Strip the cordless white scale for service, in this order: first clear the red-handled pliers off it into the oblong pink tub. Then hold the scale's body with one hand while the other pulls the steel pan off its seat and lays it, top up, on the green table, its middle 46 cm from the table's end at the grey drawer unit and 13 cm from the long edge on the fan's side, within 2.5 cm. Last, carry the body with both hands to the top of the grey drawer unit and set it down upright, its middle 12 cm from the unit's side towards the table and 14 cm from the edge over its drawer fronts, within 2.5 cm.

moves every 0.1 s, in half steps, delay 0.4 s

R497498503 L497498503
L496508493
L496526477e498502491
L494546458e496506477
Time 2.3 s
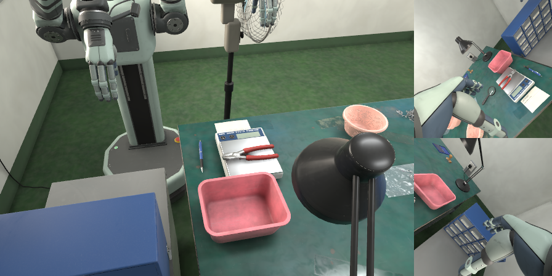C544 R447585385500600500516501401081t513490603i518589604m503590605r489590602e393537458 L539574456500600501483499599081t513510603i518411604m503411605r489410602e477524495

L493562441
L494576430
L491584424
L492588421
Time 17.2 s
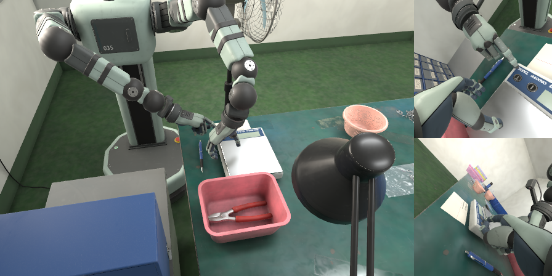C544 R497660420533594494592466482000t527565580i524593602m505534554r491531549e400582431 L515651397534594504593466512062t513498604i518424605m503423605r489423602e502564454

Le517512504
Le514514501
R497504503 L498500501
R498514504500498500500 L499504498502498499500e503518495
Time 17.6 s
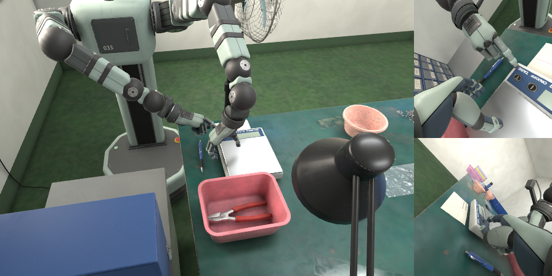C544 R497660420533594494592466482000t527565580i524593602m505534554r491531549e400582431 L515651397534594504593466512062t513498604i518424605m503423605r489423602e506563457

R500520503 L502510499
R498522501 L504516502
R497520503 L507518502
R497520503 L508516504
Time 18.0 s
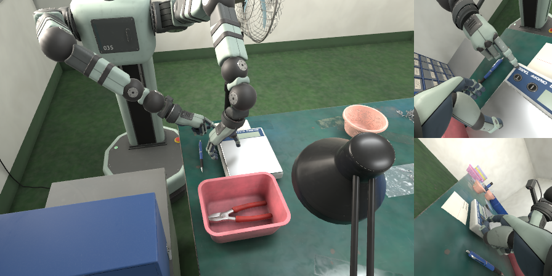C544 R497661420533594494592466483000t527565580i524593602m505534554r491531549e400582431 L515651397534594504593466512062t513498604i518424605m503423605r489423602e509564458

R498520501i501498501 L511510504
R498518501 L514504504
L513500503
Ri500493503 L510496502
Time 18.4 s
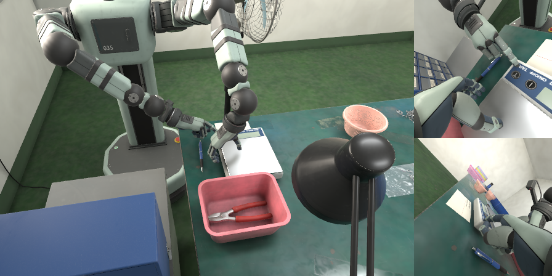C544 R497664420535594494592465483000t527565580i524596601m505534554r491531549e400586430 L517655396534594505593466513062t513498604i518424605m503423605r489423602e509568457

R500512503499500506500i500492503 L508492504
Ri500491504 L508492504m500502500
Ri499488505 L507492502i500503500
Ri499487505 L507490502i500505501
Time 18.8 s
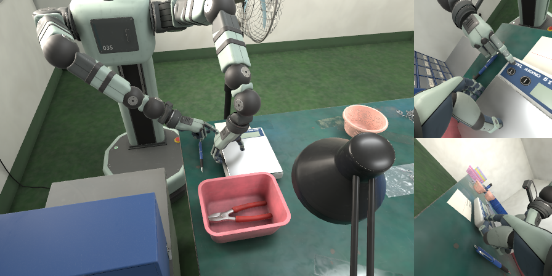C544 R497665420536593494592463483000t527565580i525600599m505534554r491531549e400587430 L519656397534594505593466512063t513498604i518423605m503423605r489423602e510569457

Ri499485505 L504488502m501505500
R497512503 L503490503501500494500i500505501m501505500
Ri499485505 L498490501501500486500m501505500
Ri499485505 L493488501502500475500i500504500
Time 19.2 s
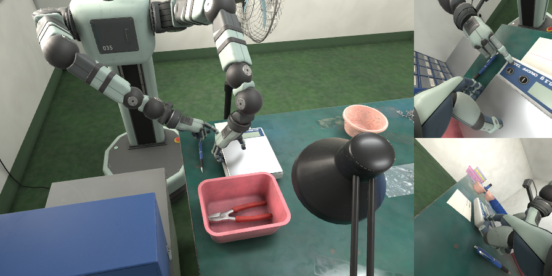C544 R497665420537593494591463483000t527565580i525599599m505534554r491531549e400588430 L520654397534594505593466512065t513498604i518420605m503420605r489423602e510569457

Ri499484505 L492488499503498466500
R495514504i498483505 L492490499505498465500i500504500m500503500
L493492501506500464500i500504500
Ri498482506 L493492501505500462500m499503500
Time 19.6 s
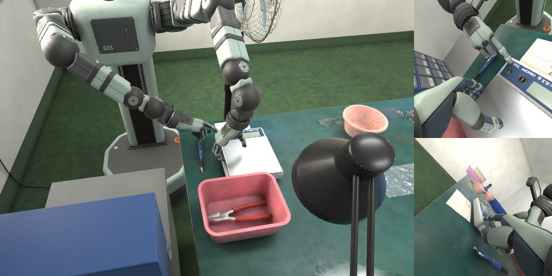C544 R497665420537593494591463483000t527565580i525597600m505534554r491531549e400588430 L520652397540591505591459512063t513498604i518423606m504423605r489423602e509566457

L492492499503500463500
Ri499482506 L492494499505500465500
L493496501505498465500
Ri499481505 L493496501505498462500
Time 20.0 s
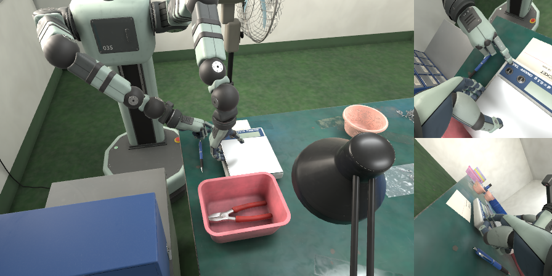C544 R497665420537593494591463483000t527565580i524596600m505534554r491531549e400588430 L518650397562578508577437510062t513498604i518423605m504423605r489423602e497561453

Ri499480505 L489498499506500464500m500499500
R494516502i499480505 L486498499505500465500
Ri499480505 L489498499503500472500i499500500m500498500
Ri498479505 L493498501
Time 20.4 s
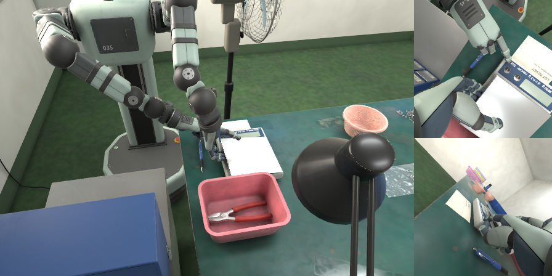C544 R497665420537593494591462483000t527565580i524596601m505534554r491531549e400587430 L517648397581558511558419508060t513498604i518426605m503426605r489423602e483561449

Li500499500
L500500503500500500500i500499500
Ri498478505
Li500499500
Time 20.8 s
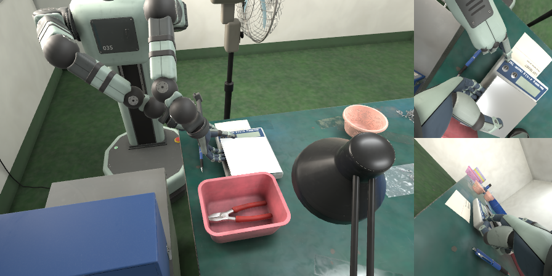C544 R497665420537593494591462483000t527565580i525594601m505534554r491531549e400587430 L515648396592538513538407505060t513498604i517426605m503424605r489423602e470566445

hold
Ri498477505
hold
L501498502
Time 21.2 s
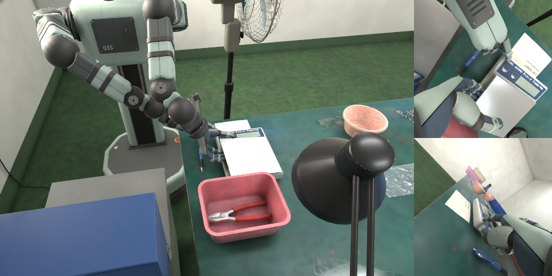C544 R497664420537593494591462483000t527565580i524594601m505534554r491531549e400587430 L515648397592538513537407505061t513498604i517424605m503424605r489423602e469566445

Ri498476506
L500498500
hold
hold
L504498502t500498500i500501500m500501500r500502500
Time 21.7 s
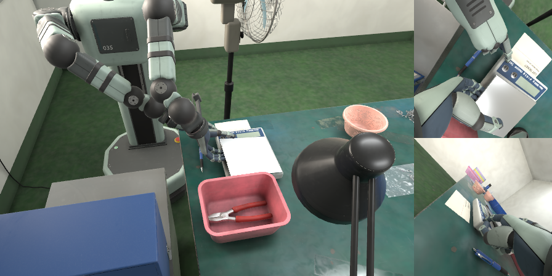C544 R498664420537593494591462483000t527565580i524594601m505534554r491531549e400587430 L515648397592538513537407505062t513498604i517423605m503423605r489423602e469566445

Ri497476504 L510496502500500503500t500494500i500505500m500505500r500505500e517502499
L511498504r500506500
L511502504500500503500t500495500i500505500m500505500r500505500
Ri498477504 L510502502500500503500t500495500i500505500m500505500r500505500
L508502504500500503500t500495500i500505500m500505500r500505500
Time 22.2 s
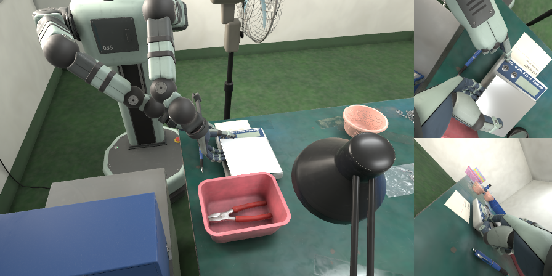C544 R498664420538592494591462483000t527565580i525593602m505534554r491531549e400587430 L516648396592538513537407505062t513498604i517424605m503424605r489423602e469566445

L508504504500500503500t500495500i500505500m500505500r500505500
L507504502498500504500t500496500i501505500m500505500r500505500
Ri498478504 L504502502t500496500i501505500m500505500r500505500
L501502502500500503500t500496500i500505500m500506500r500505500
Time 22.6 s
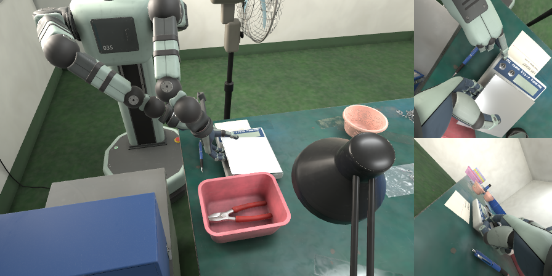C544 R498664420538592494591462483000t527565580i524592602m505534554r491531549e400587430 L518648397591540513540408506049t513491604i517430605m503430605r489429602e473565445

L497502500501500504500t500496500i500505500m500506500r500505500
L497502500t500496500i500505500m500506500r500505500
L497502503500500503500t500496500i500505500m500500499r500505500
L497502503498500504500t500496500i500505500r500505500
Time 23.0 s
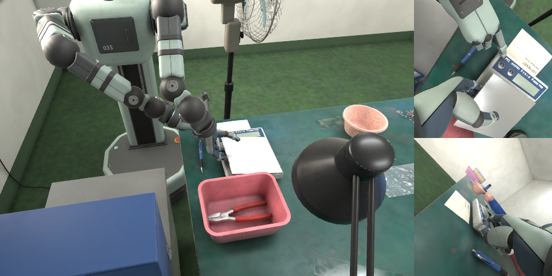C544 R498664420538592494591462483000t527565580i524592602m505534554r491531549e400587430 L520649397590542512542409506038t513486604i518435605m503435606r489435602e475565445

L497502500498500504500t500496500i500505500r500505500
L497502500t499496500i500500499m500499500r500499500
L496504501t499496500i500498500
L496504501t500496500i500498500
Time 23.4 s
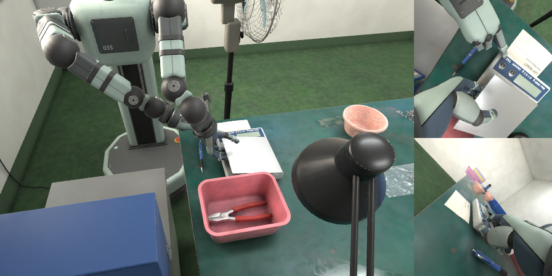C544 R498664420538592494591462483000t527565580i524592602m505534554r491531549e400587430 L519650397589545513544411506028t513481604i518441605m503441606r489441602e476565445

L496502501t500496500
L496502501t500496500
Lt500496500
Ri498477504 L497500500t500496500
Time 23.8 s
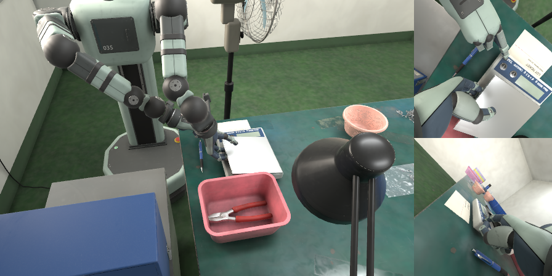C544 R498664420537593494591462483000t527565580i524592602m505534554r491531549e400587430 L519650397588546512546411507023t512476604i518442605m503439605r489441602e477565446

Lt500496500
L498498501t500496500
Lt500496500
Lt500496500
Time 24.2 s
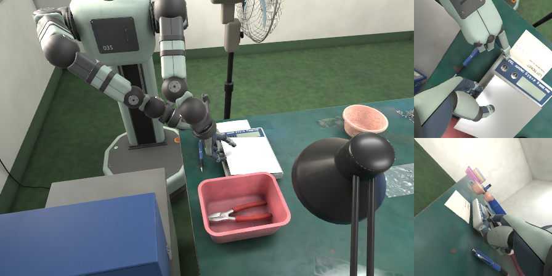C544 R498664420537593494591462483000t527565580i524592602m505534554r491531549e400587430 L518651397588546512546411506019t513472605i518442605m503439605r489441602e476565445

Lt500496500
Lt501492497i500506499m500502500r500502500
Lt502480489i499514496m501506498r500504499
Lt505470480i499521492m501510497r500506499
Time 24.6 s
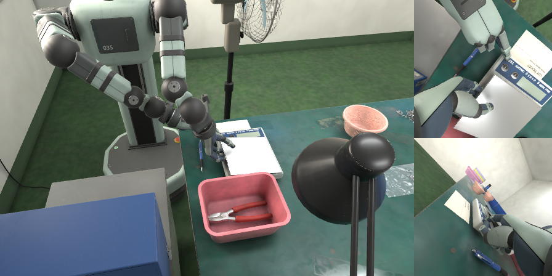C544 R498664420537592494591462483000t527565580i524592602m505534554r491531549e400587430 L518651397588546512546411506014t513467605i518442605m503439605r489441602e476565445

Lt505473480i499521491m500509497r501506498
Ri498478505 Lt504475482i499523490m500508497
Lt504476483r501506498
hold
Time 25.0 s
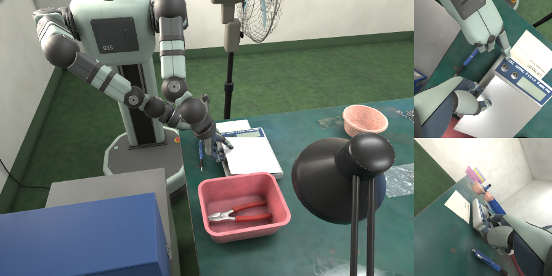C544 R498664420537593494591462483000t527565580i524592602m505534554r491531549e400587430 L518651397588546512546411506003t514458602i518445605m503441604r489442602e476565445

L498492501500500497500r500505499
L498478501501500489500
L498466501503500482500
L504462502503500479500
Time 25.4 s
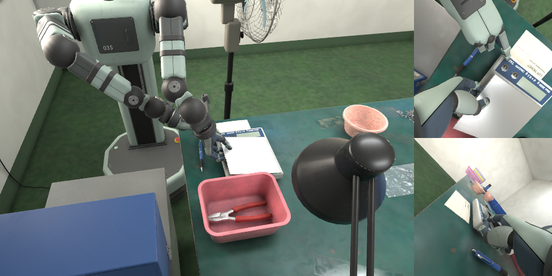C544 R498664420537593494591462483000t527565580i524593602m505534554r491531549e400587430 L518651397588546512546411506000t514456601i521446605m504444603r490443602e476565445

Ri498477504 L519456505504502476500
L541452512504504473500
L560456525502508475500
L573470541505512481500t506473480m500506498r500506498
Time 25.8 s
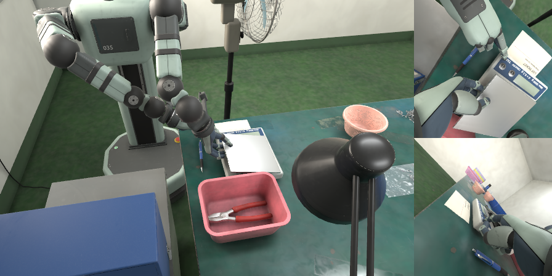C544 R498664420537592494591462483000t527565580i524593602m505534554r491531549e400587430 L518647397591540513539408505000t515457601i523446605m504444603r490444602e472565445

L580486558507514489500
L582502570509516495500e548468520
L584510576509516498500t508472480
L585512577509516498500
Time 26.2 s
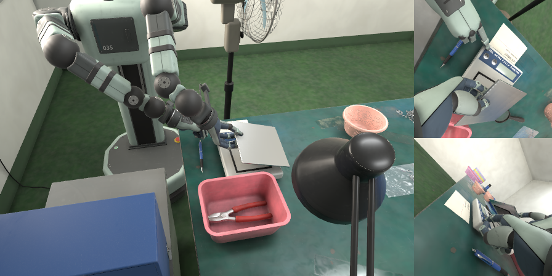C544 R498664420538592494591462483000t527565580i524592602m505534554r491531549e400587430 L527637400597522510522402502000t512458602i523448604m504445603r490443602e468562447

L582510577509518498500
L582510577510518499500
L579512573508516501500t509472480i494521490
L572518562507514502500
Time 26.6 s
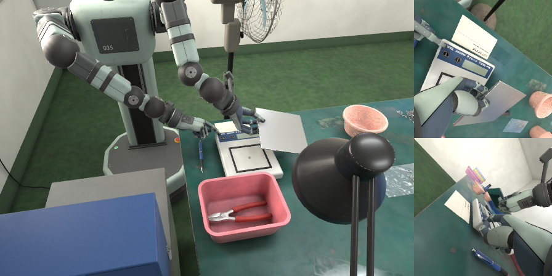C544 R498664420537592494591462483000t527565580i524592602m505534554r491531549e400587430 L546636414599517500517402494000t512458602i523448604m504445603r490443602e477555451

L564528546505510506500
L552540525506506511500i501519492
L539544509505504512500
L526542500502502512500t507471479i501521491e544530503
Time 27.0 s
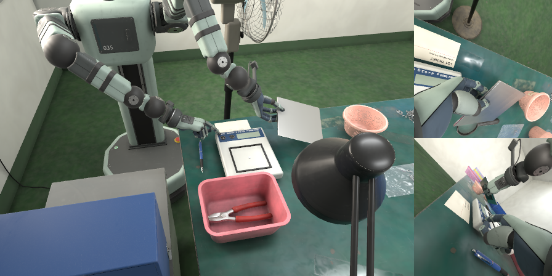C544 R498664420537592494591462483000t527565580i524592602m505534554r491531549e400587430 L564639430598517488515402485000t512458602i521448604m504445603r490443602e489551457

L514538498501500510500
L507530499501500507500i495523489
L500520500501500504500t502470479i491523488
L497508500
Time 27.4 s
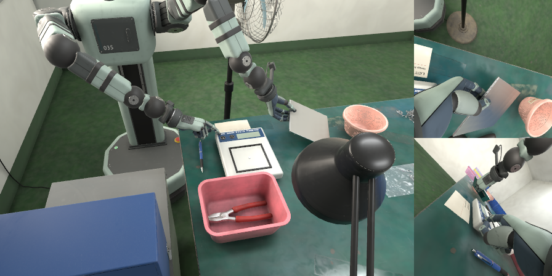C544 R498664420537592494591462483000t527565580i524592602m505534554r491531549e400587430 L576648436595525483521404480000t515459602i518447604m504446603r490447601e500555459

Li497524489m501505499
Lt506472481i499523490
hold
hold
